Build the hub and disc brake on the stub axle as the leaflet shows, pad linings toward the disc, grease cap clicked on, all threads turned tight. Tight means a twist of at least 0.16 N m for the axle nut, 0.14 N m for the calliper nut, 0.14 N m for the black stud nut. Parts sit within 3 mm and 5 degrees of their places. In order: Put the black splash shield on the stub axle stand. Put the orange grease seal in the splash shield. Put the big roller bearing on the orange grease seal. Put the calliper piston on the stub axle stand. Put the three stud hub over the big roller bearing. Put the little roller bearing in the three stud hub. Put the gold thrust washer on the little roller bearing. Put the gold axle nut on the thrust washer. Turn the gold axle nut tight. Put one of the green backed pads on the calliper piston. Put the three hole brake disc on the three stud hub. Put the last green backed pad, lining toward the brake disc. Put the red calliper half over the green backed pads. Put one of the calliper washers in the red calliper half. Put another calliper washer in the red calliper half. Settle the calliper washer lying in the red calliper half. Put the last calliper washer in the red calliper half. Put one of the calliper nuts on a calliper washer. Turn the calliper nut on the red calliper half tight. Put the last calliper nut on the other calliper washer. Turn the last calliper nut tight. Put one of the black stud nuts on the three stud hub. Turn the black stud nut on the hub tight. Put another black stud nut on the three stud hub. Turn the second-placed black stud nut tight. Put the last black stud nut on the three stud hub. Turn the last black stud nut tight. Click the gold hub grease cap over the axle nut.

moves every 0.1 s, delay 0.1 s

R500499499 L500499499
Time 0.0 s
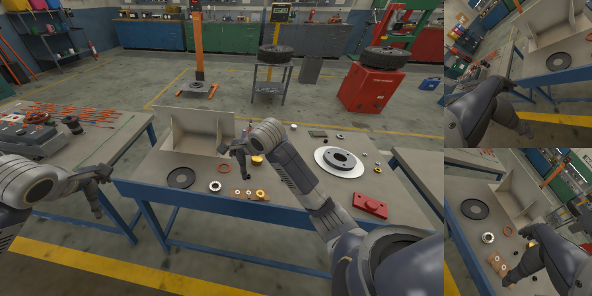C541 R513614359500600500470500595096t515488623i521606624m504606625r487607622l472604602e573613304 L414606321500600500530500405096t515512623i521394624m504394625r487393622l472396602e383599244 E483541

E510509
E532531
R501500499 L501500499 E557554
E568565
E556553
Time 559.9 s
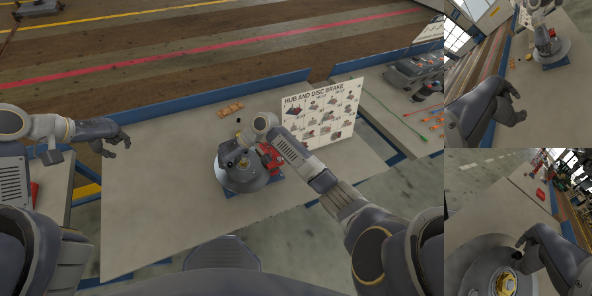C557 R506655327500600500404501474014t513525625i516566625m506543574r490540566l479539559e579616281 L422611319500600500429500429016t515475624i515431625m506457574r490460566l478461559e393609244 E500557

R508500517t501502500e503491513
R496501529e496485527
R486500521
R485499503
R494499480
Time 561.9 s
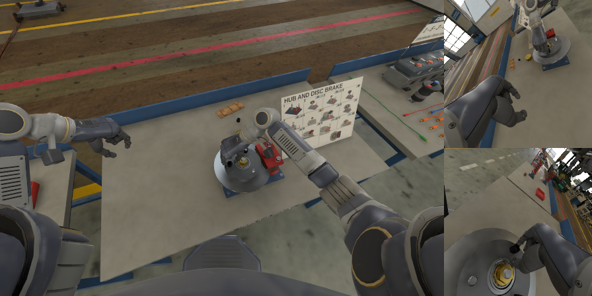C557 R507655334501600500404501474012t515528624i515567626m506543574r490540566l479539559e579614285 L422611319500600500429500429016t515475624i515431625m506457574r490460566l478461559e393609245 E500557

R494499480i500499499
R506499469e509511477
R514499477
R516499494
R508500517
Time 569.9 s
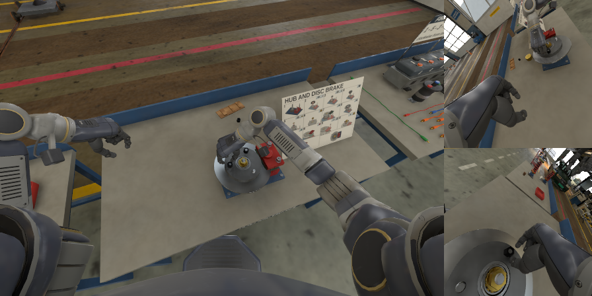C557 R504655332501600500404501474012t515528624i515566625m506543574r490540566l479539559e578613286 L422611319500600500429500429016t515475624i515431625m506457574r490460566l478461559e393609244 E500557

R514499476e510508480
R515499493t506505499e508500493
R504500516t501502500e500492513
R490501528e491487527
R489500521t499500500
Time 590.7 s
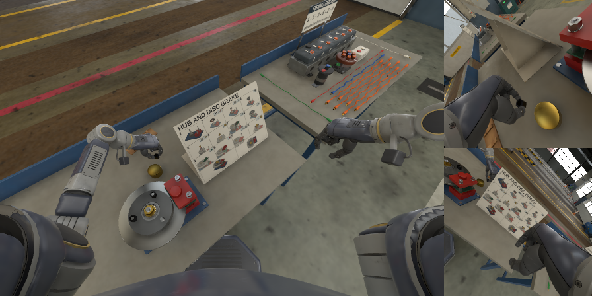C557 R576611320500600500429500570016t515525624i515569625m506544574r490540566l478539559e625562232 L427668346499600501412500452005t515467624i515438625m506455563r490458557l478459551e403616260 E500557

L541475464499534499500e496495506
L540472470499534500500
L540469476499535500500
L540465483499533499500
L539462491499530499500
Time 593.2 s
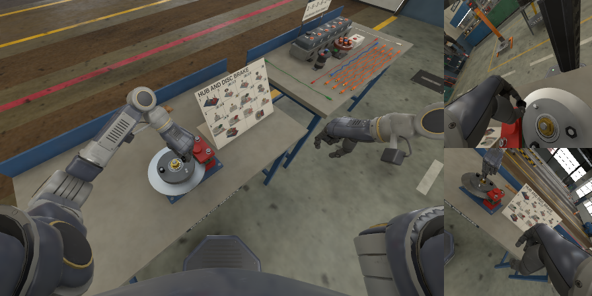C557 R576610320500600500429500570016t515525624i515569625m506544574r490540566l478539559e626562233 L464637328500600501413500550005t515467624i515438625m506455562r490457556l478458551e403604284 E500557

hold
hold
hold
hold
L499498495
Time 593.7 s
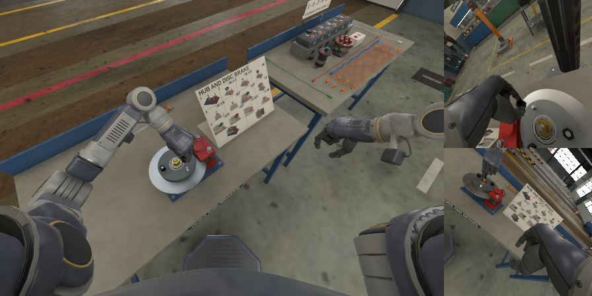C557 R576611320500600499429500570016t515525624i515569625m506544574r490540566l478539559e625562231 L464638327500600500413500550005t515467624i515438625m506455562r490457556l478458551e402604281 E500557

hold
hold
hold
hold
L500506499
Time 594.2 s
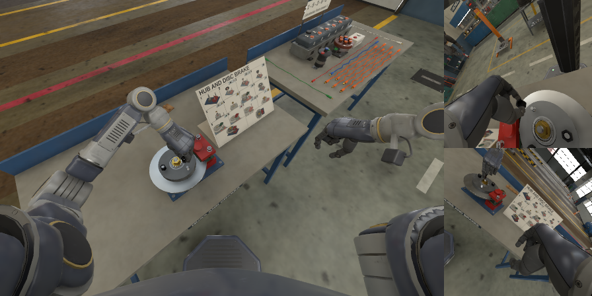C557 R576611320500600500429500570016t515525624i515569625m506544574r490540566l478539559e625562232 L464638328500600500413500550005t515467624i515438625m506455562r490457556l478458551e403604283 E500557

L499512498
L499520498499499499500
L499524499498499498500
L499522500
L499516500
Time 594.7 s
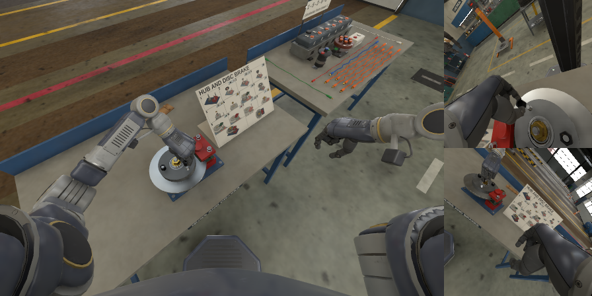C557 R576611320500600500429500570016t515525624i515569625m506544574r490540566l478539559e625562232 L464646327501600498413502549005t515467624i515438625m506455562r490457556l478458551e404607280 E500557

L499508499500500500500
hold
hold
L500499499
hold
hold
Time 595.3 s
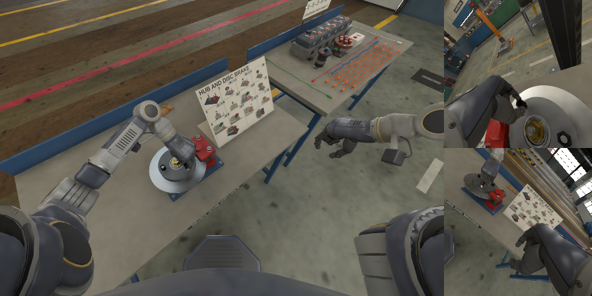C557 R576611320500600500429500570016t515525624i515569625m506544574r490540566l478539559e625562232 L464650327502600498413502549005t515467624i515438625m506455562r490457556l478458551e405608279 E500557

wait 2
L499500498
L499504498
L499508499
L499509499
L499509499
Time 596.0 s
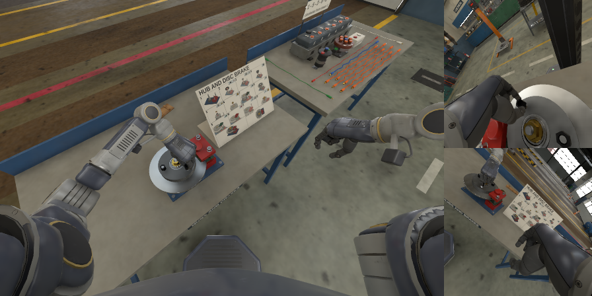C557 R576611320500600500429500570016t515525624i515569625m506544574r490540566l478539559e625562232 L464652327502600498413502549005t515467624i515438625m506455562r490457556l478458551e405609279 E500557

hold
hold
L499500499
Lt502483494i503519492r500499500
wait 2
L499499499
hold
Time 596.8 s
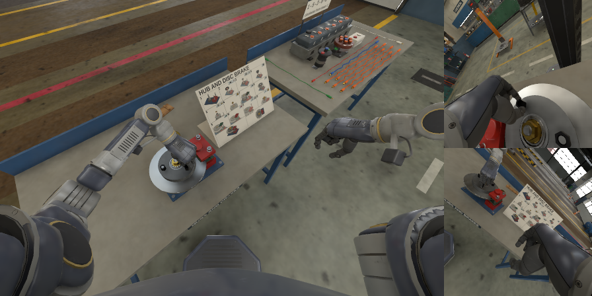C557 R576611320500600500429500570016t515525624i515569625m506544574r490540566l478539559e625562232 L464654327502600498413502549005t515467624i515439625m506455562r490457556l478458550e406610279 E500557

hold
hold
Li503518494
L499500499t501492498i501509498
L499501499t500501500i500499500
L500502499t500502500i500499500
Lt500502500i500498500
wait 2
L499499499i500501500
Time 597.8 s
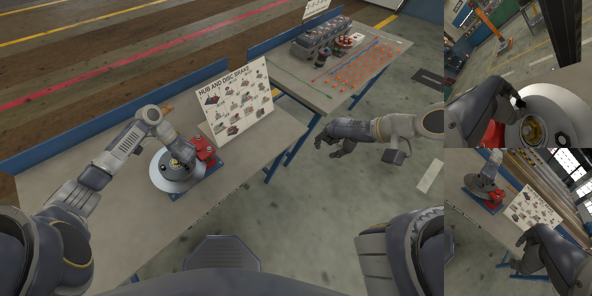C557 R576611320500600500429500570016t515525624i515569625m506544574r490540566l478539559e625562232 L464654327502600498413502549009t515469624i515436625m506455562r490457556l478458550e406610279 E500557

hold
L501500501
L503502504502500501500i500501499
L505502506502500502500
L505501507501501501500
L504500505501502500500t500501500m500500502r500501502l500501501
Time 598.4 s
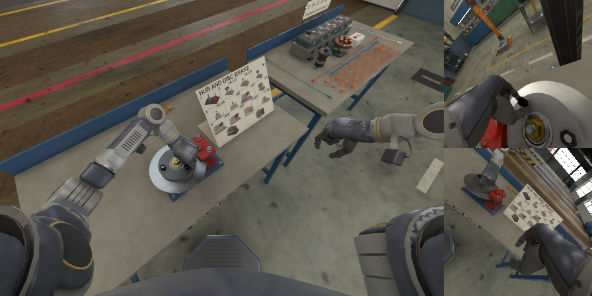C557 R576611320500600500429500570016t515525624i515569625m506544574r490540566l478539559e625562232 L465655330500600499413500549009t515469624i515437625m506455562r490457556l478458550e407609280 E500557

Lt500502500i500499500m500503504r500502505l501502505
Li500498501m500501505r500501504l500501504
Lm500501508r500503504l501502504
Lr500502504l501501504
Lm500499504l501501504
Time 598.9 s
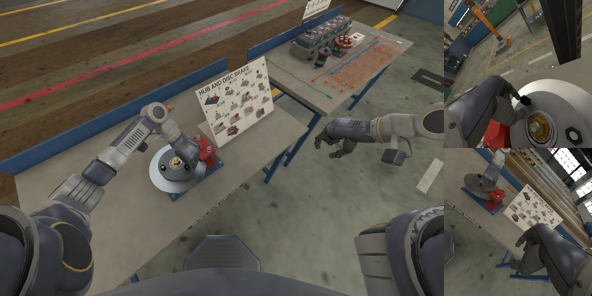C557 R576611320500600500429500570016t515525624i515569625m506544574r490540566l478539559e625562231 L466655331500600500414500551011t515471624i515435625m507457568r490459561l478460555e408609282 E500557

Lm500500502r500500502
L498500499m500500502r500500502
Ll500500501
hold
Lr500499501
hold
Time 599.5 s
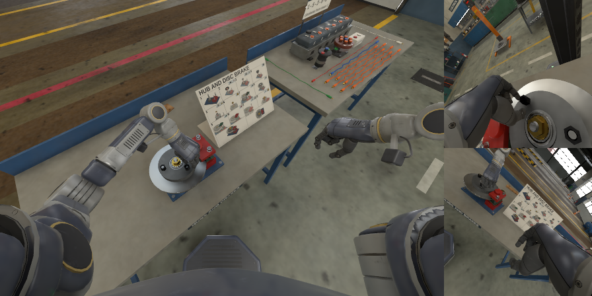C557 R576611320500600500429500570016t515525624i515569625m506544574r490540566l478539559e625562232 L466655331500600500414500551011t515471624i515435626m507457574r490460566l479461559e407609282 E500557

L499500500
L496500501
L492499499
L486499486
L485500475
L495500475
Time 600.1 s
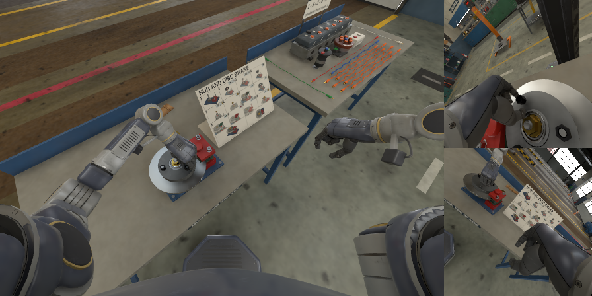C557 R576611320500600500429500570016t515525624i515569625m506544574r490540566l478539559e625562231 L462655327500600500414500551012t515471624i515432626m507456574r490460566l479461560e406609279 E500557

L508500487
L517500508
L517500524e509488529
L504500524t497499500
L491500511t496496500
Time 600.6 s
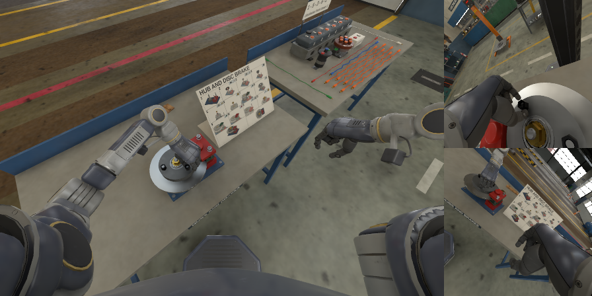C557 R576611320500600500429500570016t515525624i515569625m506544574r490540566l478539559e625562232 L467655329500600500414500551014t516474625i515434626m507456574r490460566l479461560e408610280 E500557

L482499490
L482498474
L494499474t501502500
L508500487
L517500509
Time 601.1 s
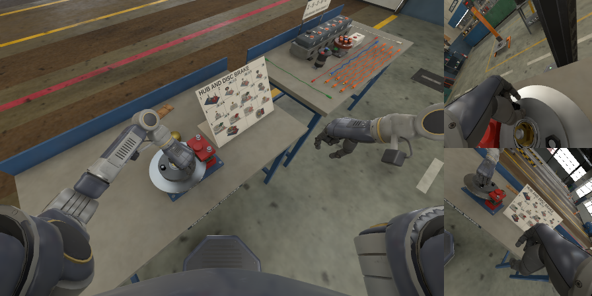C557 R576611320500600500429500570016t515525624i515569625m506544574r490540566l478539559e625562232 L462655323500600501414500551011t514472624i515434626m507456574r490460566l479461560e405612274 E500557

L517500525
L505500524
L491500510
L481499489e489501487
L482498474e487506476
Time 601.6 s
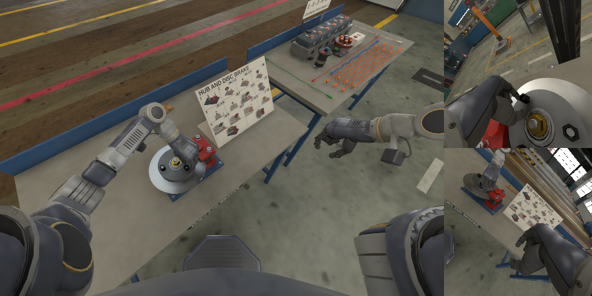C557 R576611320500600500429500570016t515525624i515569625m506544574r490540566l478539559e625562231 L464655330500600500414500551011t515472624i515434626m507456574r490460566l479461560e407609281 E500557

L494500474
L508500487
L518500509
L517500525
L505500524
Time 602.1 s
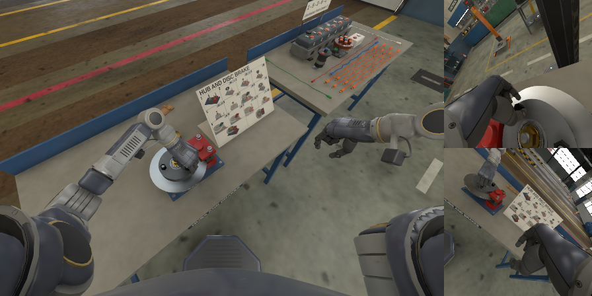C557 R576611320500600500429500570016t515525624i515569625m506544574r490540566l478539559e625562232 L466655327500600500414500551015t519475625i515434626m507456574r490460566l479461560e407611277 E500557

L491500510t497496500
L481499489
L482499474
L494500475t501502500
L508499487e500502497
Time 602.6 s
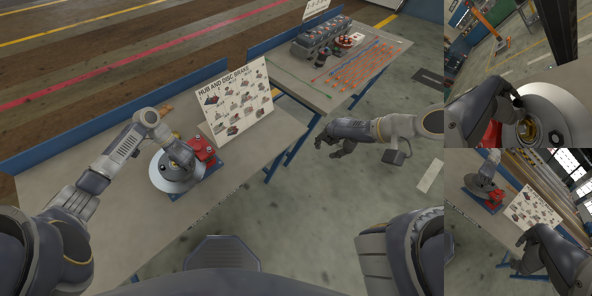C557 R576611320500600500429500570016t515525624i515569625m506544574r490540566l478539559e625562231 L461655325500600500414500551011t514471625i515433626m507456574r490460566l479461560e405611276 E500557

L518500509
L517500525
L505500523
L490500510t497496499
L481499489t500499500
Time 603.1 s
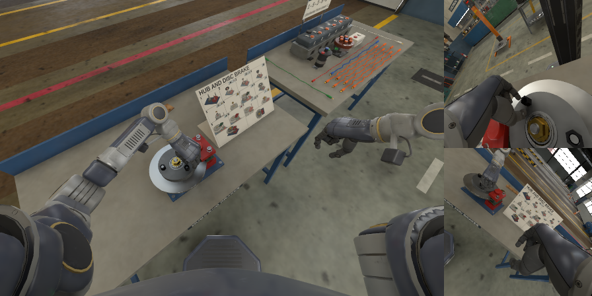C557 R576611320500600500429500570016t515525624i515569625m506544574r490540566l478539559e625562231 L466655331500600500414500551012t515473624i515434626m507456574r490460566l479461560e408609281 E500557

L482499474
L495500474
L509500487
L517500509
L516500525e508488529
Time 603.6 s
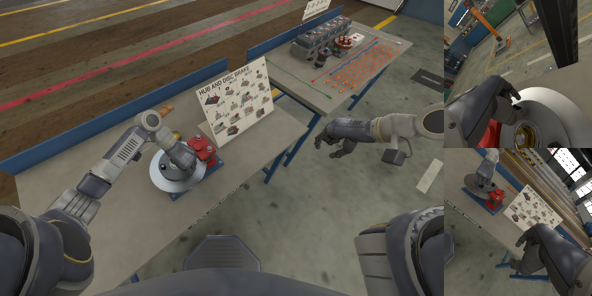C557 R576610320500600500429500570016t515525624i515569625m506544574r490540566l478539559e625562232 L464655324500600500414500551012t516472625i515434626m507456574r490460566l479461560e406613275 E500557

L505500524
L491499511t496496499
L481498489t499498500
L482499473t500499500
L495500474
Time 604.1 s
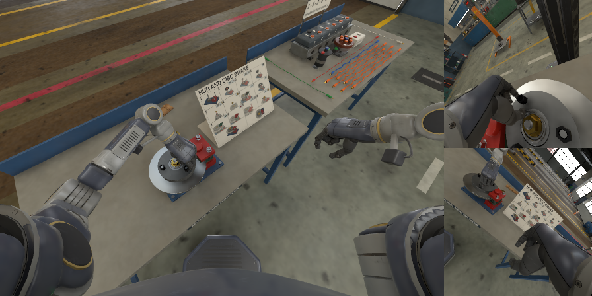C557 R576611319500600500429500570016t515525624i515569625m506544574r490540566l478539559e625562231 L462655327500600500414500551011t514470624i515432626m507456574r490460566l479461560e406609279 E500557

L509500488
L517500510
L516500525
L505500523
L491500510t497496499
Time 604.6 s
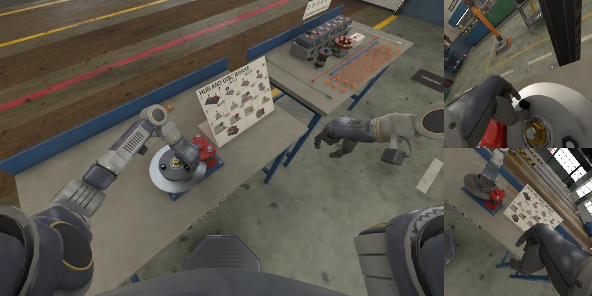C557 R576611320500600500429500570016t515525624i515569625m506544574r490540566l478539559e625562232 L467655330500600500414500551013t516473625i515434626m507456574r490460566l479461560e408610280 E500557

L481499489t499499500e489500488
L482498474
L495499475t501502500
L509500488
L517501509
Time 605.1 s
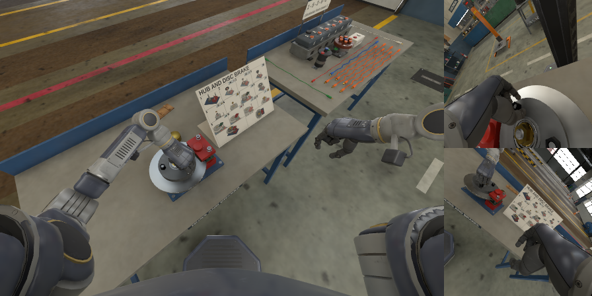C557 R576611320500600500429500570016t515525624i515569625m506544574r490540566l478539559e625562232 L462655323500600501414500551011t515472624i515434626m507456574r490460566l479461560e405612275 E500557

L517501524
L505500524
L491499511t497496500
L481498489t499499500
L482499473
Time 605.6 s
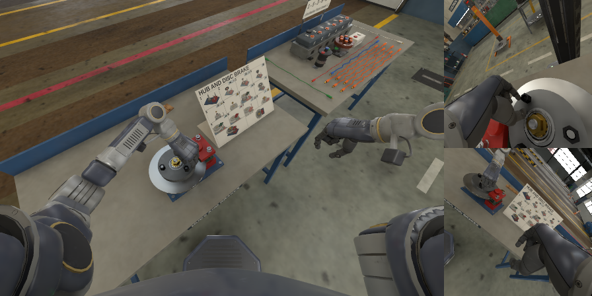C557 R576611320500600500429500570016t515525624i515569625m506544574r490540566l478539559e625562231 L464655330500600500414500551011t515472624i515434626m507456574r490460566l479461560e407609281 E500557

L495500475t501502500
L509500488t501501500e501502497
L518500509e506494518
L516500524
L505500524
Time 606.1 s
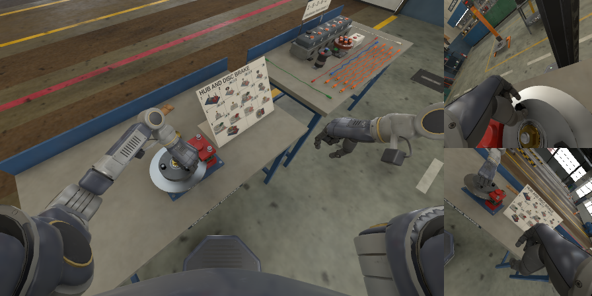C557 R576611320500600500429500570016t515525624i515569625m506544574r490540566l478539559e625562232 L466655327500600500414500551015t519476625i515434626m507456574r490460566l479461560e407611277 E500557

L491499511t497496500
L481499489
L482499473
L495500475t501502500
L508500488
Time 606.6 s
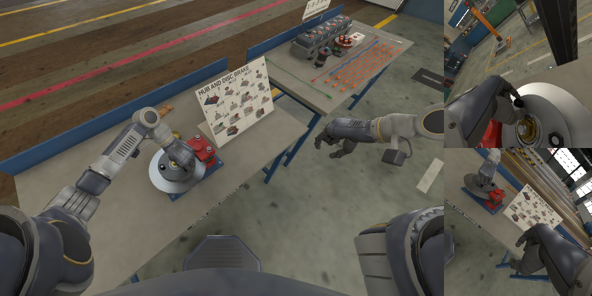C557 R576611320500600500429500570016t515525624i515569625m506544574r490540566l478539559e625562231 L461655324500600500414500551011t514471625i515433626m507456574r490460566l479461560e405611276 E500557

L513501512
L512500527e507486530
L508499521
hold
hold
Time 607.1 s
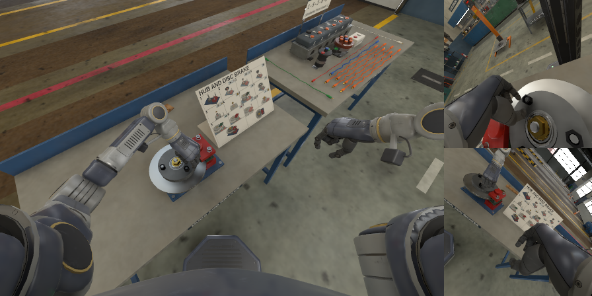C557 R576611320500600500429500570016t515525624i515569625m506544574r490540566l478539559e625562231 L466655330500600500414500551012t515473624i515434626m507456574r490460566l479461560e408609281 E500557

hold
hold
L499500500
L495500500
L490499497
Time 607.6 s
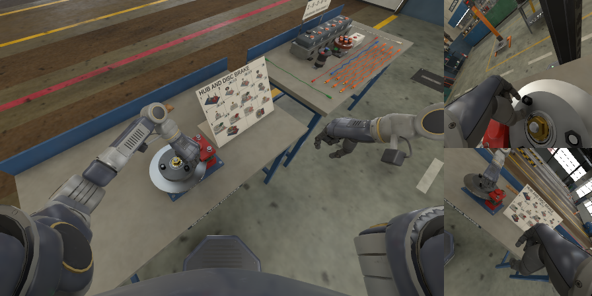C557 R576611320500600500429500570016t515525624i515569625m506544574r490540566l478539559e625562232 L466655331500600500414500551012t515472624i515434626m507456574r490460566l479461560e408609282 E500557

L484499485
L483499473
L494500474
L508500486
L517500507
